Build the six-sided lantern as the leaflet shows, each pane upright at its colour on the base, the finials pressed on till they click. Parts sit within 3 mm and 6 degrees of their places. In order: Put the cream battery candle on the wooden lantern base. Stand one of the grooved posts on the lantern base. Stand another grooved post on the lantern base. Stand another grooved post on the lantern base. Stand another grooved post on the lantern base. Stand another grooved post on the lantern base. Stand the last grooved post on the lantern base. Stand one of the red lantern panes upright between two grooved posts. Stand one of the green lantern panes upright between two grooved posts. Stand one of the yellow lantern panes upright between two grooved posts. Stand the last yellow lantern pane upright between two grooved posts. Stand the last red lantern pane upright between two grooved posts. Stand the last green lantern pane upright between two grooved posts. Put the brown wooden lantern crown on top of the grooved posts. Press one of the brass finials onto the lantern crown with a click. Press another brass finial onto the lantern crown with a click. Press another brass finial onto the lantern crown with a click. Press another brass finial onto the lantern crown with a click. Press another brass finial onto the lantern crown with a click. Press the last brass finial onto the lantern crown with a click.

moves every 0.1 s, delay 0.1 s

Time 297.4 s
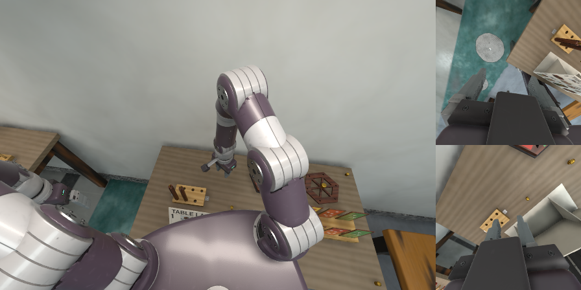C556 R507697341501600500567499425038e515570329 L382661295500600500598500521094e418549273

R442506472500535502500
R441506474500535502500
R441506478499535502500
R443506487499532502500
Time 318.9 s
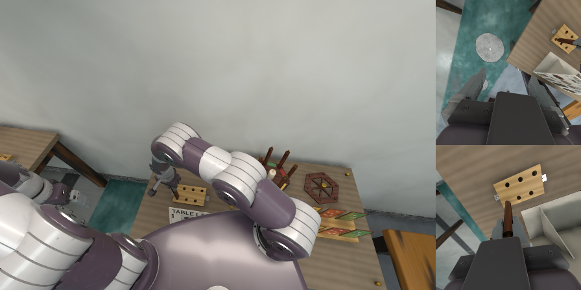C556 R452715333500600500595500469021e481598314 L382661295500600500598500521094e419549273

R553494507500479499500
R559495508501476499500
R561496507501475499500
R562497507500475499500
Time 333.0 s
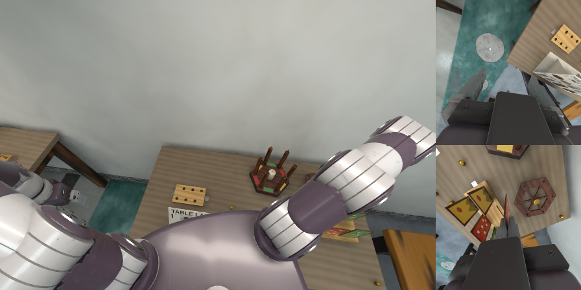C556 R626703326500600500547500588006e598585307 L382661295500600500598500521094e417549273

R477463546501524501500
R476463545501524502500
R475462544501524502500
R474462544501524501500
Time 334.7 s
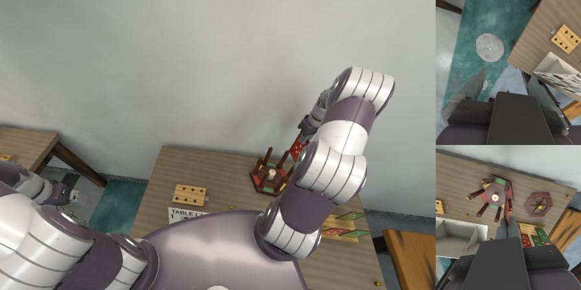C556 R595671366500600500597500525006e570566321 L382661295500600500598500521094e418549273

R500498497
hold
hold
hold
hold
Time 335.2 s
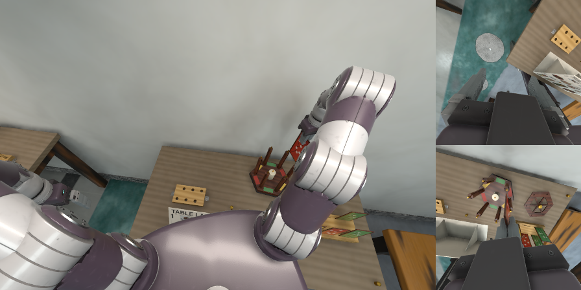C556 R595671366500600500597500525006e570566321 L382661295500600500598500521094e418549273

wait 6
R501504500
R502510501
R502513501
R501513500
R500510499
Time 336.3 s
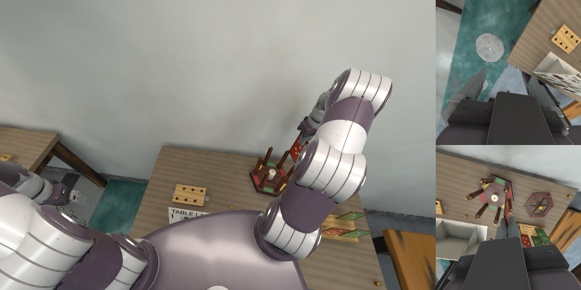C556 R595674366500600500597501525006e571568323 L382661295500600500598500521094e418549273

R500506499
R500504499
R500503499
hold
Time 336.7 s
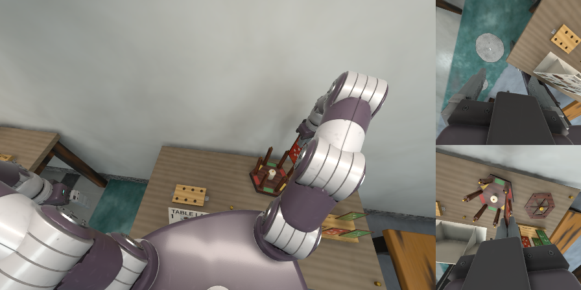C556 R595678367500600500597500525006e572570324 L382661295500600500598500521094e418549273

R500500499
hold
R500499498
R500501498
R500511498
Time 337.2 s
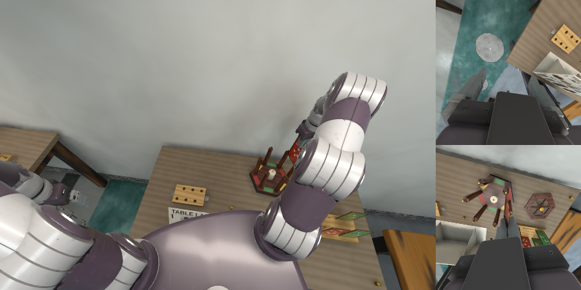C556 R595679367500600500597500525006e572571324 L382661295500600500598500521094e418549273

R500522499
R500533499
R500539500
R500542500
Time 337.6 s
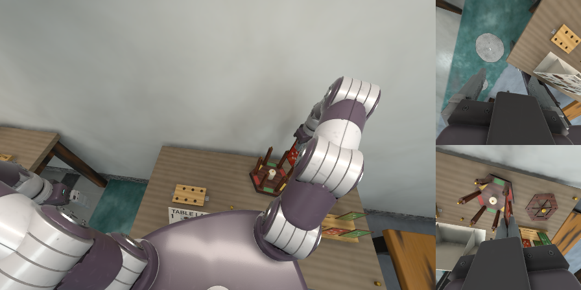C556 R595687367499600499597501525006e574577327 L382661295500600500598500521094e418549273

R500543499
R500543499
R500541499
R500534499
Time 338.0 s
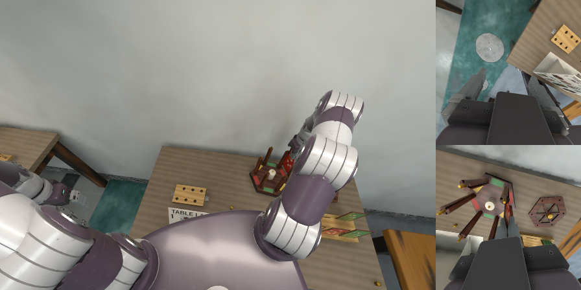C556 R595706367499600499597501525006e577591333 L382661295500600500598500521094e418549273

R500526499
R500518499
R500512499
R500506499
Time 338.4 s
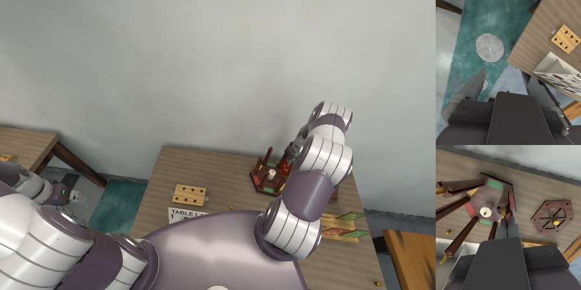C556 R595718366499600500597501525006e578601335 L382661295500600500598500521094e418549273

hold
hold
R499500499501500500514
hold
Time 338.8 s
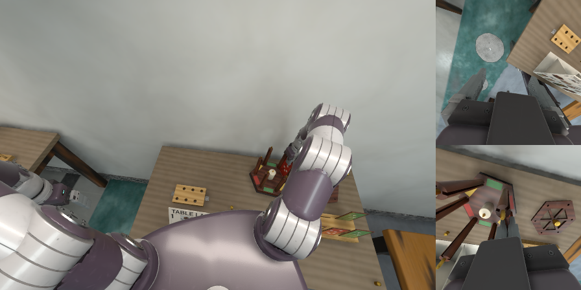C556 R595720367500600500597500525006e578602336 L382661295500600500598500521094e418549273

R500500499
hold
hold
R500499499
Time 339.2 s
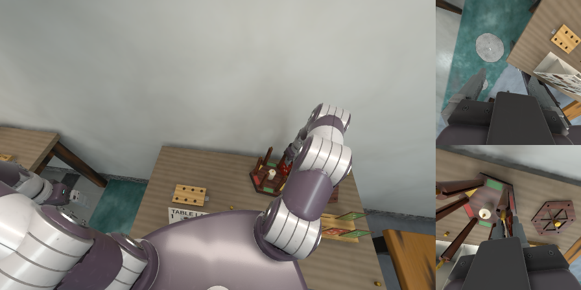C556 R595720366500600500597500525020e578602335 L382661295500600500598500520094e418549273

hold
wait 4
R500499500
hold
hold
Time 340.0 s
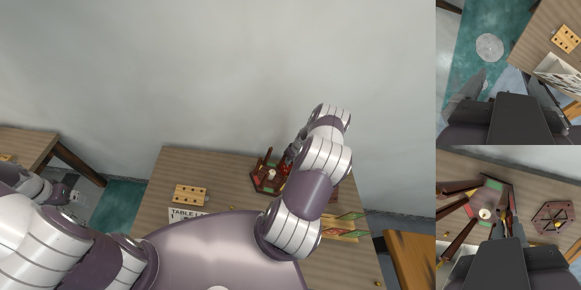C556 R595720367500600500597500525020e578602335 L382661295500600500598500521094e418549273

hold
R500487499500500500506
R500475498
R502465496500499500500
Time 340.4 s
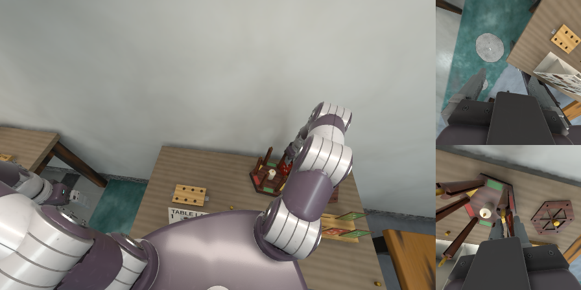C556 R595717367500600501597500525026e578601335 L382661295500600500598500521094e418549273

R507461491500496500500
R519464480500490500500
R531472468499484500500
R540481460499480500500
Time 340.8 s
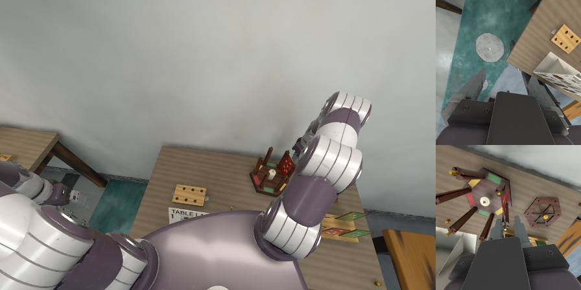C556 R601702361500600501594500535026e579588330 L382661295500600500598500521094e418549273

R543488458499478500500
R544494457499478499500
R543498457499478499500
R543502457500478499500
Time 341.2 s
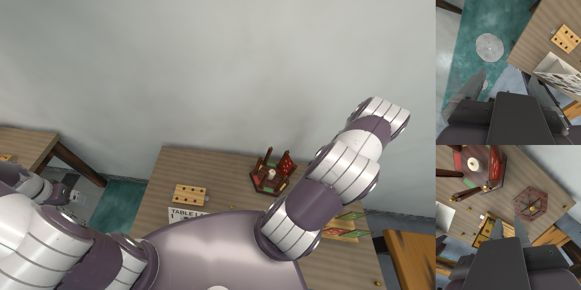C556 R618698344499600501578500562026e589582319 L382661295500600500598500521094e417549273

R543505457500477499500
R543509457499478499500
R543512457499478499500
R542516458499478499500
